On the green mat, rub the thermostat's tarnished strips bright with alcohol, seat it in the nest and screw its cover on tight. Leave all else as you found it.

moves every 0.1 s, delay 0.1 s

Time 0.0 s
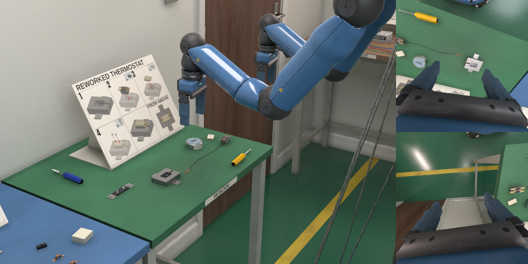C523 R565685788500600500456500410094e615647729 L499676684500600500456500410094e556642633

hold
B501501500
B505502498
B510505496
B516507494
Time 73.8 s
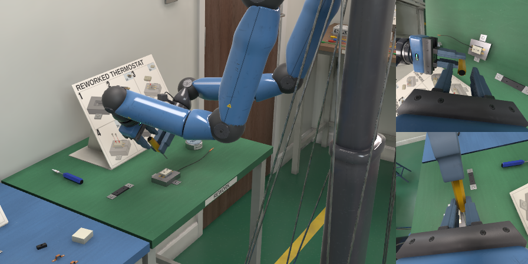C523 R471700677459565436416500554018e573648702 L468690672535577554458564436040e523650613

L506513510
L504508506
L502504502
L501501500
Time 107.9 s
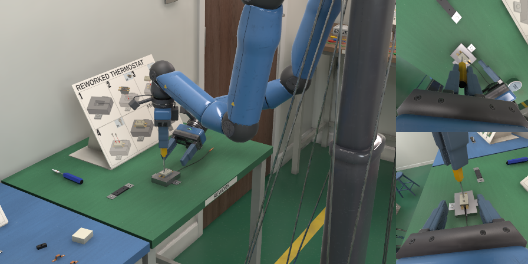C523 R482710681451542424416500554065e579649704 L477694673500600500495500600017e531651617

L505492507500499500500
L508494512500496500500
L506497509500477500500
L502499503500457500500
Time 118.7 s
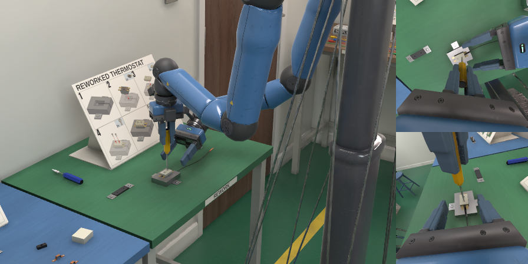C523 R482710681451542424416500554065e579649704 L479693677500600500590500543016e531650618

L500503500500507500500
L500502500500515500500
L500502500500512500500
hold
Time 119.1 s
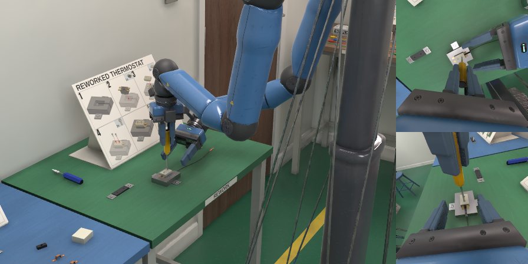C523 R483710681451542424416500554065e579649704 L479693677500600500595500531016e531650618

hold
L500502500500522500500
L500502500500544500500
L500502499500552500500
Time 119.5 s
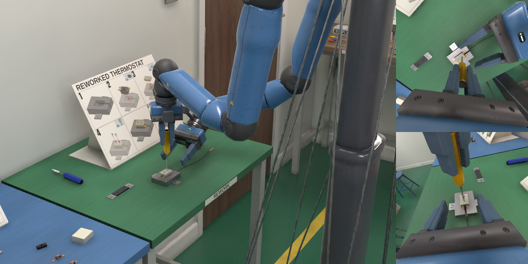C523 R483710681451542424416500554065e579649704 L479693677500600500600500499016e531650618

L500502499500552500500
L500502500500552500500
L500502500500553500500
L500502500500553500500
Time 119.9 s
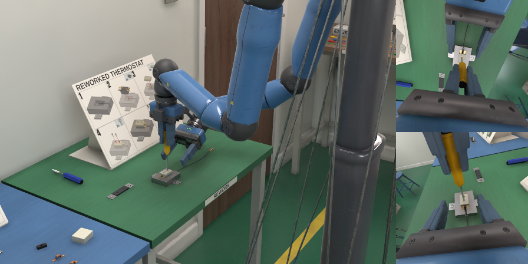C523 R483710681451542424416500554065e579649704 L479694677500600500571500429016e531650618

L500502499500552500500
L500502499500552500500
L500502500500552500500
L500502500500553500500
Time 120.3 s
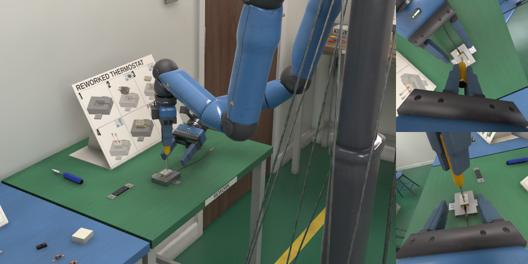C523 R483710681451542424416500554065e579649704 L479694676500600500501500400016e531650618

L500502500500553500500
L500502500500552500500
L500502500500552500500
L500502500500552500500
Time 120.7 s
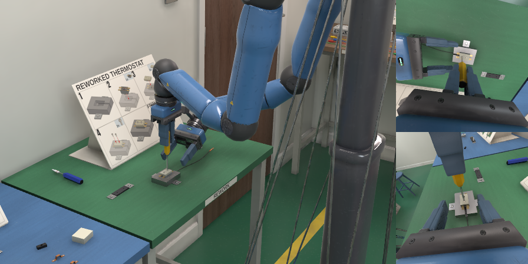C523 R482710681451542424416500554065e579649704 L479694676500600500430500428016e531650618

L500502500500552500500
L500502500500553500500
L500502499500553500500
L500502499500552500500
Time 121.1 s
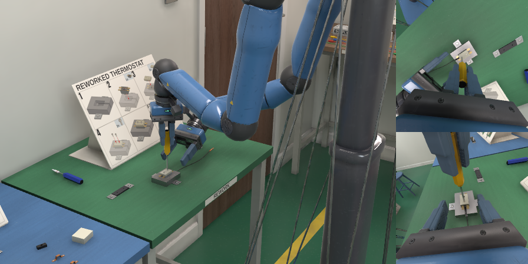C523 R482710681451542424416500554065e579649704 L479694676500600500400500498016e531650618

L500502500500552500500
L500502500500553500500
L500502500500553500500
L500502500500552500500
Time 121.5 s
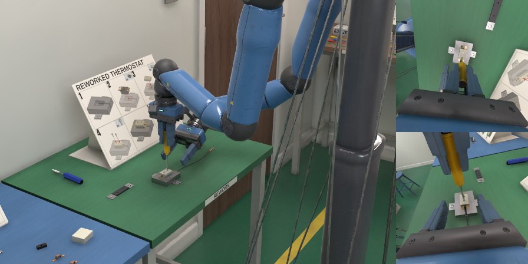C523 R482710681451542424416500554065e579649704 L479694676500600500428500569016e531650618

L500501500500549500500
L500498500500531500500
L500496499500507500500
L500496500500480500500
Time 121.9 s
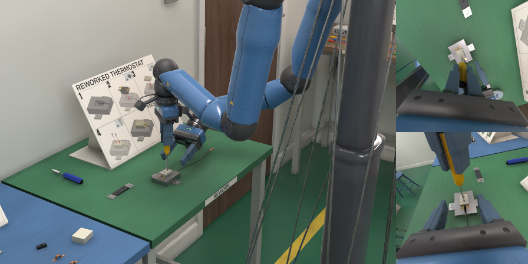C523 R482710681451542424416500554065e579649704 L479693676500600500464500593016e531650618

L501498500500458500500
L501499500500449500500
L500500499500448500500
L500500500500447500500
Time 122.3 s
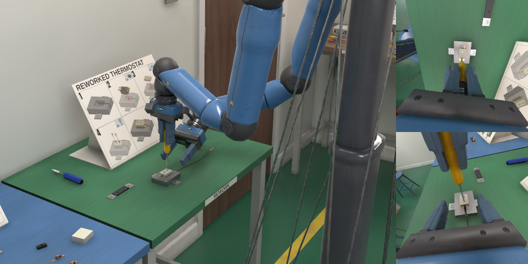C523 R482710681451542424416500554065e579649704 L479692676500600500412500548016e531650618

L500500500500447500500
L500500500500447500500
L500500500500447500500
L501499500500447500500
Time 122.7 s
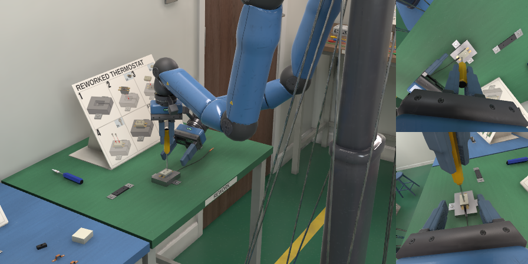C523 R482710681451542424416500554065e579649704 L479693676500600500405500469016e531650618

L501499500500447500500
L500500500500447500500
L500500500500447500500
L500500500500447500500
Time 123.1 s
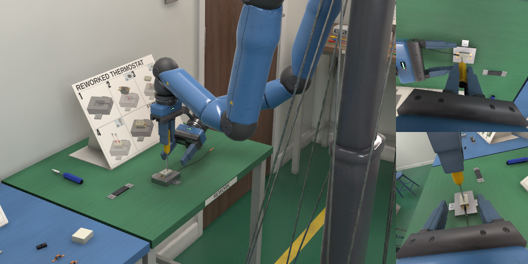C523 R482710681451542424416500554065e579649704 L479693676500600500456500410016e531650618

L500500500500448500500
L500500500501447500500
L500500500501447500500
L501500500500447500500
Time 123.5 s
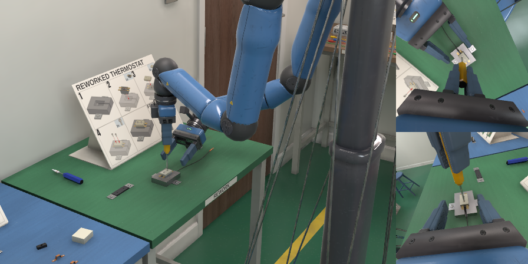C523 R482710681451542424416500554065e579649704 L479693676500600501534500406016e531650618

L500500500500447500500
L500499500500447500500
L500499500500447500500
L500500500500447500500
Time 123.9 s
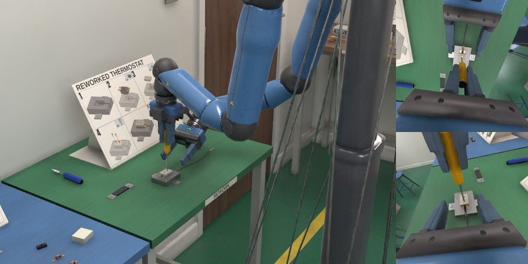C523 R482710681451542424416500554065e579649704 L479693676500600500591500460016e531650618

L500500500500447500500
L500500500500447500500
L500500500500451500500
L500502500500469500500
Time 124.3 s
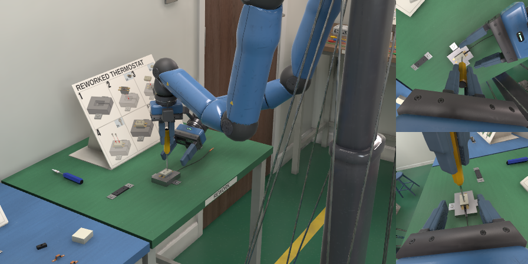C523 R482710681451542424416500554065e579649704 L479693677500600500593500536016e531650618

L500504500500491500500
L500503500500507500500
L501502500500515500500
L500502500500512500500
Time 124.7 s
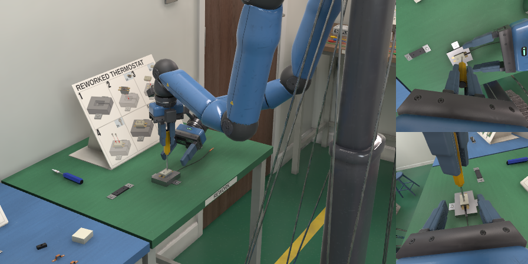C523 R483710681451542424416500554065e579649704 L479694677500600500594500534016e531650618

hold
hold
L500502500500522500500
L501502500500544500500
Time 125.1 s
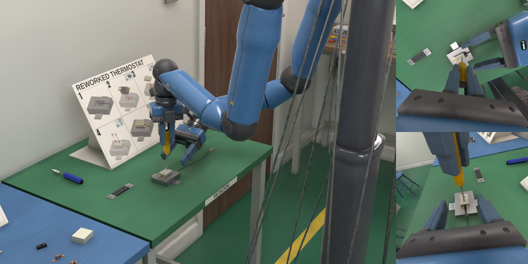C523 R482710681451542424416500554065e579649704 L479694677500600500598500518016e531650618

L501502500500551500500
L500502499500552500500
L500502499500553500500
L500502500500552500500
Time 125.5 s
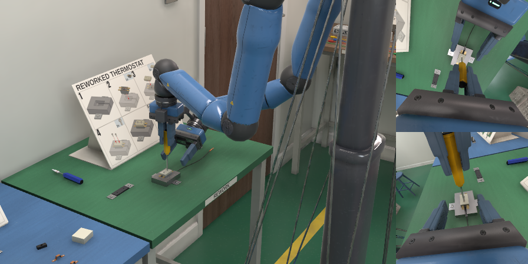C523 R483710681451542424416500554065e579649704 L479694677500600500583500444016e531651618

L500502500500552500500
L500502500500552500500
L500502500500552500500
L500502500500553500500
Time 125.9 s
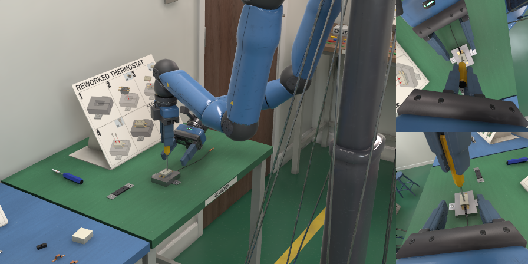C523 R482710681451542424416500554065e579649704 L479694676500600500521500402016e531650618

L500502500500553500500
L500502500500553500500
L500502500500552500500
L500502500500552500500
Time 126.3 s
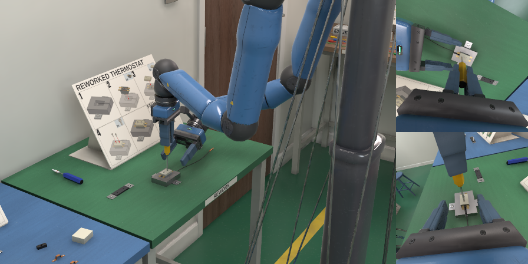C523 R483710681451542424416500554065e579649704 L479694676500600500445500416016e531650618

L500502500500552500500
L500502500500553500500
L500502500500553500500
L500502500500552500500
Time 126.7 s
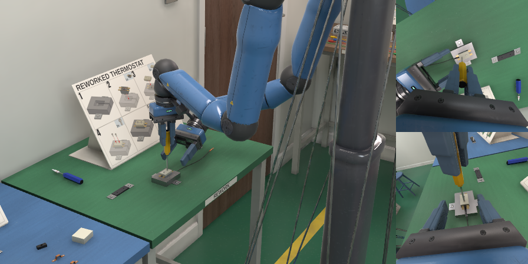C523 R482710681451542424416500554065e579649704 L479694676500600500402500479016e531650618

L500502500500552500500
L500502500500552500500
L500502500500553500500
L500502500500553500500
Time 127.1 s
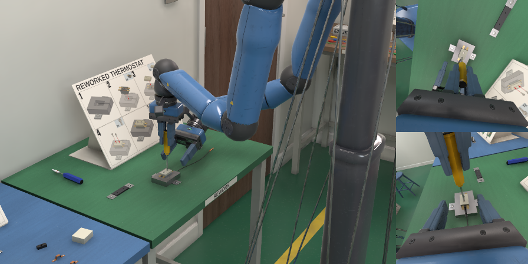C523 R482710681451542424416500554065e579649704 L479694676500600500416500554016e531650618

L500502500500552500500
L500501500500549500500
L500498499500531500500
L500496499500508500500
